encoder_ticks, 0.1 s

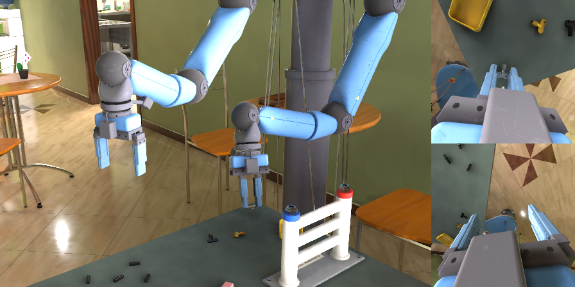R joints 14 49 65 0 -114 0, 665 -362 184, 0 0 -100, -24 -97 0, 94. L joints -46 20 86 -19 -98 65, 481 -94 35, 31 14 -94, 39 -92 0, 25. Torso joints 657. Camera 1621 114 580, -92 -24 -31, -25 97 -2
2207,2605,2790,2047,747,2047,94,1527,2276,3025,1834,930,2787,25,657

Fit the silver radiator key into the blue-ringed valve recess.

2207,2605,2791,2047,747,2047,94,1532,2293,3073,1822,878,2591,0,657
